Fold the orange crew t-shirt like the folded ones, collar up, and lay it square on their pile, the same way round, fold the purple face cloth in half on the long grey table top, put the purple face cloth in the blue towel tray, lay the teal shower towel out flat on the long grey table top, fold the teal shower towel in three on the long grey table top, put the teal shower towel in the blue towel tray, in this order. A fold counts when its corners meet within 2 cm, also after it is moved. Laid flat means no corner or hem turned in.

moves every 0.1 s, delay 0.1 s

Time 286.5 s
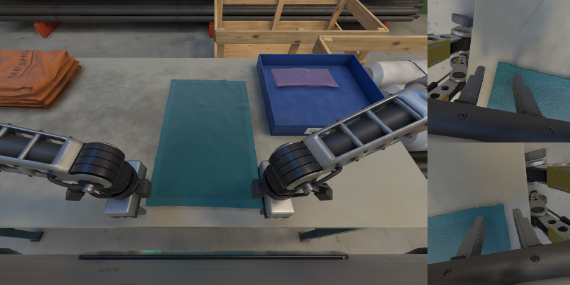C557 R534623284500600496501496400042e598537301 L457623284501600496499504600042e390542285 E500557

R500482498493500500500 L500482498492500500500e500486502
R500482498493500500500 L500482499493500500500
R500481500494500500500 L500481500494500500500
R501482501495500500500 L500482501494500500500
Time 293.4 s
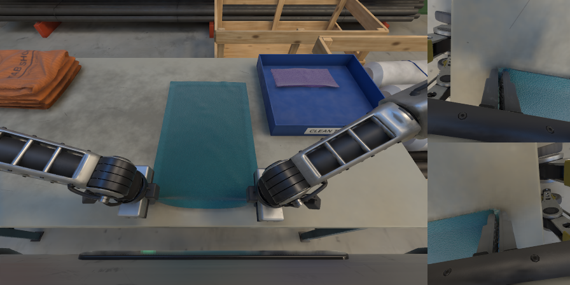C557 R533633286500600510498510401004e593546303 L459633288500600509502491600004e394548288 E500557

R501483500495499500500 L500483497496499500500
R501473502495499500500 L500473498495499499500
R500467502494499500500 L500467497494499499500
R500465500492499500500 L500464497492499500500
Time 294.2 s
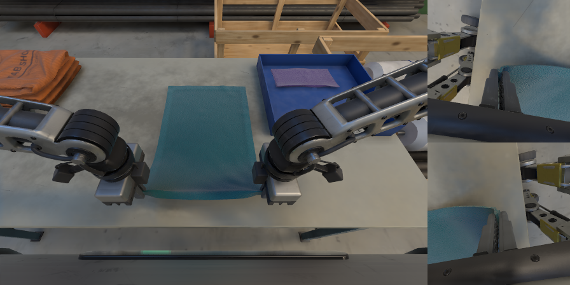C557 R533608286500599489500489401004e600525300 L459608286501599489500511599004e389532286 E500557

R500464496488500500500 L500464497488500500500
R500465496489500499500 L500465497489500500500
R500465498491500499500 L500465497491500500500
R500464499495500500500 L500465498
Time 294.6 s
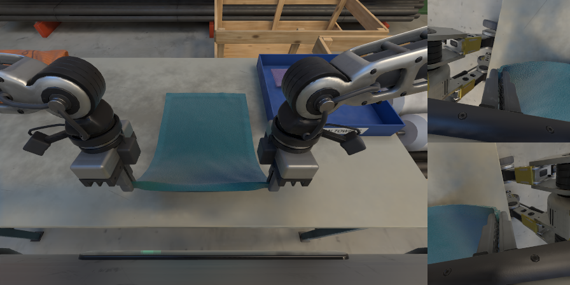C557 R533592285500596473501473404004e602519297 L458592284501596473500527596004e389525284 E500557

R500465499e503481493 L500465499e500482496
R500465499 L499465499
R500465500 L499465500
R500465500 L500465500
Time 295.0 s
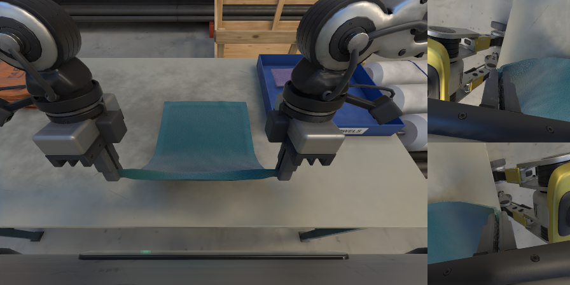C557 R533576285500596471501471404004e604511294 L458576284501596471500529596004e388518282 E500557

R500467500 L500466500
R500474500 L500473500
R500482500 L500482500
R500491501 L500491500
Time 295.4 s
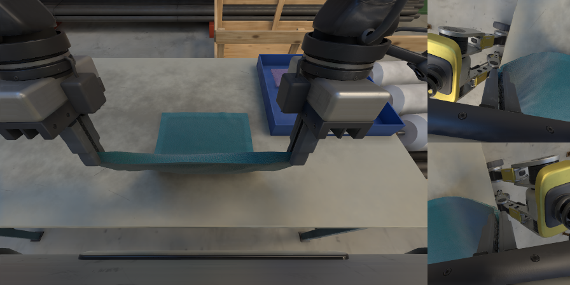C557 R533563285500596471501471404004e604506292 L458563284501596471500529596004e388514281 E500557

hold
R500500500
R500500500499500500500
hold
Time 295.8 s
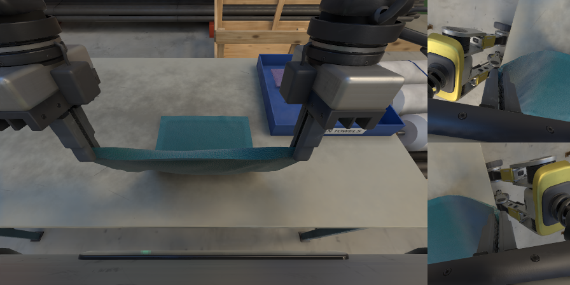C557 R533562285500595470501470405004e604506291 L458562284501596471500529596004e389513281 E500557

hold
hold
L500500500499500500500
hold
R500505497499500500500 L500505498498500500500
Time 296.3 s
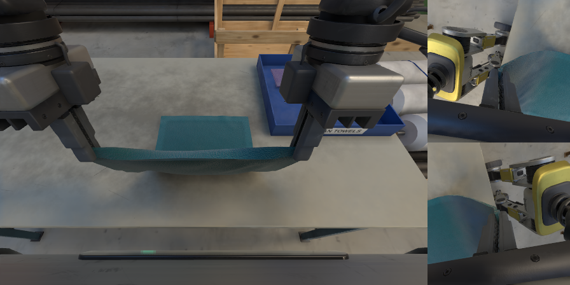C557 R533562285500595470501470405004e604506291 L458562284501595470500530595004e389513281 E500557

R500512493497500500500e499503502 L500512494497500500500
R499519490495500500500e498507504 L499520491495500500500
R499525489494500500500e498512507 L499525489494500500500e500509501
R499528489493500500500 L499528489493500501500
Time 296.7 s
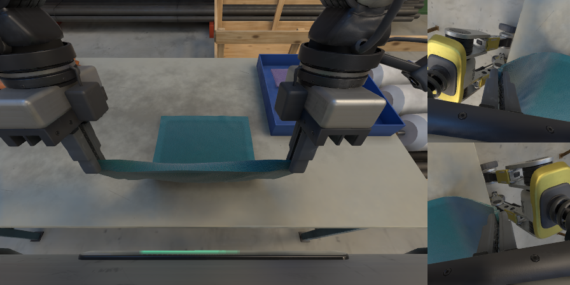C557 R533570281500593464500464407004e604509293 L458570281501593464500536593004e388517282 E500557

R499529489493500500500 L499529490493500501500
R499530491494500500500 L500530492494500500500
R500530494495500500500 L500531494495500500500
R500531496496500500500 L500531495496500500500
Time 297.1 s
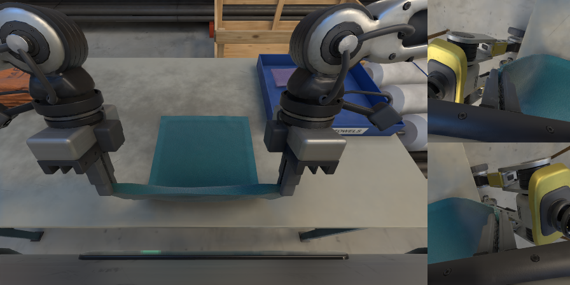C557 R532583277501589455501455411004e602518297 L458583277500589455499545589004e389524285 E500557

R500532496497500500500 L500531496497500500500
R500530497497500500500e497516505 L499530498498500500500
R500527500497500500500e495513505 L500527500497500500500e503511506
R500524507497500500500 L500524506496500500500
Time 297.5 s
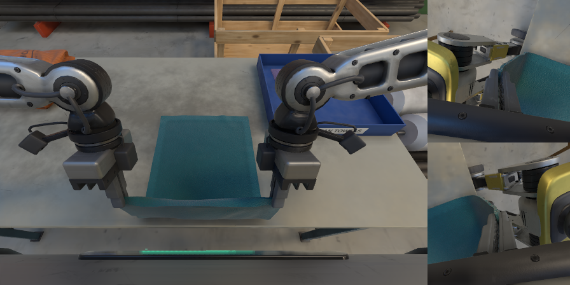C557 R532596276501587451501451413004e600525300 L458596276500587451499549587004e390530287 E500557

R500522514496501500500 L500522515496500500500
R501521521496501500500 L500521522496500499500
R500519527496500500500 L500519527497500499500
R500519528496500500500 L500519528497500500500
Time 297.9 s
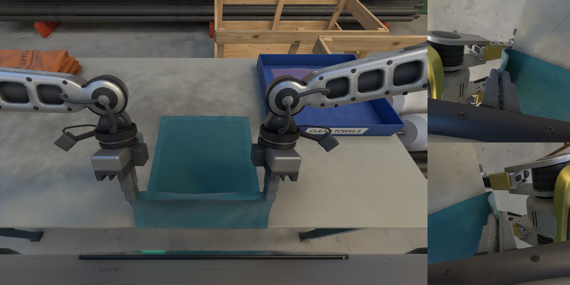C557 R532606285500584446500446416004e597532302 L458606285500584446500554584004e394535291 E500557

R500519527496500500500 L500519527496500500500
R500520525496500500500 L500519524496500500500
R500520523497500500500 L500520523496500500500
R500520522497500500500 L500520523496500500500
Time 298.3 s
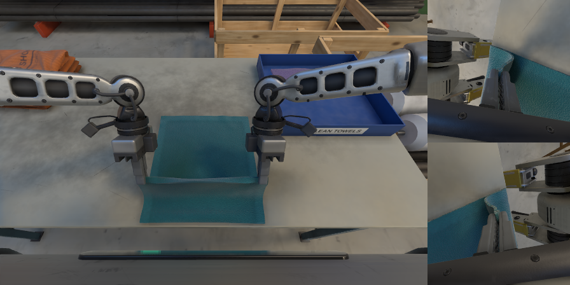C557 R532615296500580441500441420004e592539304 L458615296500580441500559580004e401541296 E500557

R500520523497500500500 L500520523497500500500
R500520523496500500500 L500520522497500500500e519510511
R500520522496500500500 L500520522497500500500
R500517519 L500518519498500500500
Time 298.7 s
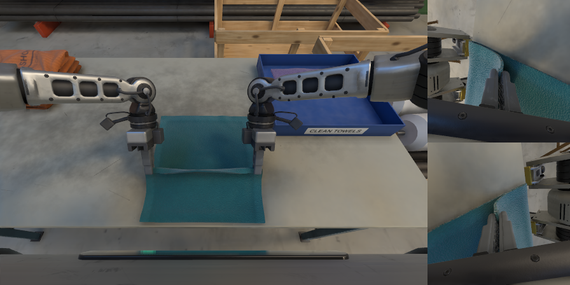C557 R532624306500577436500436423004e584546307 L458624306500577436500564577004e409546301 E500557

R500513514499500500500 L500513514498500500500
R500507508 L500507508
R500503503
hold
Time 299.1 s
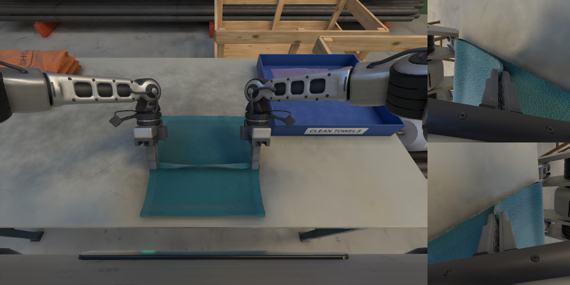C557 R532628310500576435500435424004e581549307 L458628310500576435500565576004e413549302 E500557

hold
hold
R500500500500500500522 L500500500500500500522
hold
hold
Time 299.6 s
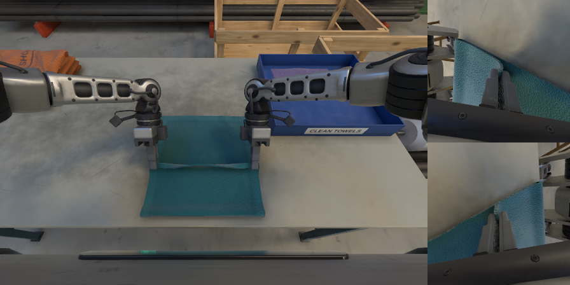C557 R532628310500576435500435424004e581549307 L458628310500576435500565576026e413549302 E500557

hold
hold
hold
hold
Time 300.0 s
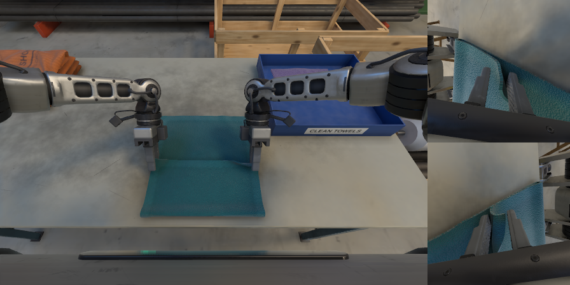C557 R532628310500576435500435424026e581549307 L458628310500576435500565576026e413549302 E500557

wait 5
R500494506 L500494506
R500487514 L500488514
R500483522502499500500 L500484522502500501500
R499482527505499500500 L500482527505500501500
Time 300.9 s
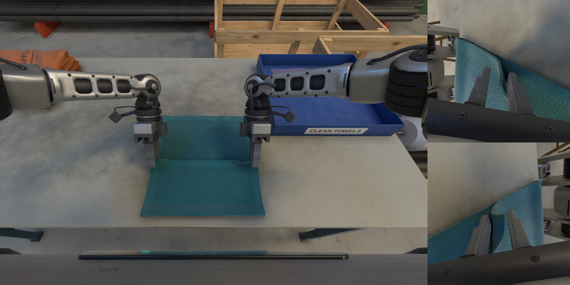C557 R532624314500577436500436423026e579546308 L458624314500576435500565576026e415547304 E500557

R499482531508500500500 L500481531509500500500
R499483533511500500500e497482503 L500482533512500500500
R499485534513500500500e496483504 L500485534513500500500
R499489535513500500500e496486502 L499489534513500500500
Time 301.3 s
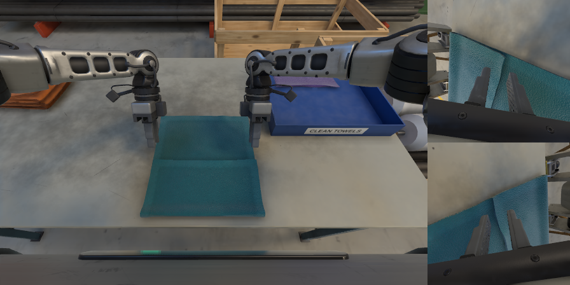C557 R532616328500585447501447415026e577540310 L458616328500585447499553585026e416541306 E500557

R499494535513500500500e494491502 L499495535513500500500
R499499534513500500500e493495502 L499500535513500500500
R499505533513500500500e490498503 L500505535513500500500
R499510533513500500500 L500509535513500500500
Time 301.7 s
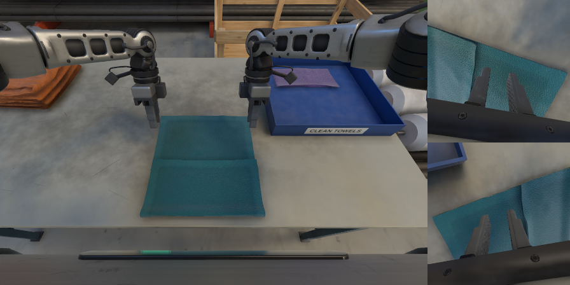C557 R531614344500594465500465406026e573537311 L457614344500594465499535594026e419538307 E500557

R499515534513500500500 L500514534513500500500
R499518532513500500500 L499518533512500500500
R499516525510500500500 L500516527510500500500
R499512517507500500500 L500512518507500500500
